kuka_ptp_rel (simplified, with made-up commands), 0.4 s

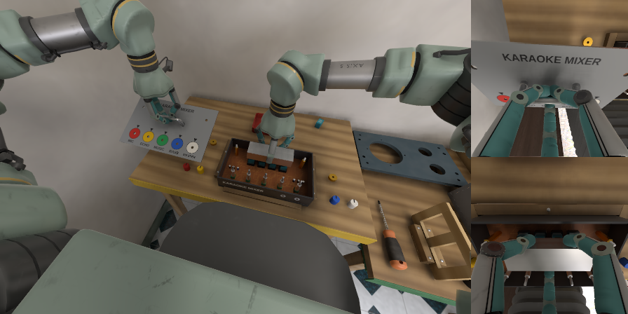R joints 104 12 -104 96 -105 93 -7, 471 1 79, 0 0 -100, -50 -87 0, 56, tips 0 -34 146, 29 16 146, -36 20 147. L joints 116 59 -104 110 -113 114 -48, 441 325 161, 0 0 -100, 50 -87 0, 0, tips 0 7 146, 5 -2 146, -6 -3 145. Torso joints 266. Base. Camera 99 22 494, 59 16 -79, 25 -97 0

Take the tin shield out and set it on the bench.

R: PTP_REL {A1 2.31, A2 6.17, A3 -2.35, A4 -5.12, A5 1.96, A6 1.87, A7 -12.70}
R: GRIP(39.4)
R: SET_index({index_x 0.5, index_y -5.2, index_z -1.6})
R: SET_middle({middle_x 0.7, middle_y 1.3, middle_z -0.4})
L: PTP_REL {A1 -0.03, A2 -0.08, A3 0.00, A4 -0.08, A5 0.00, A6 0.00, A7 0.00}
L: GRIP(10.3)
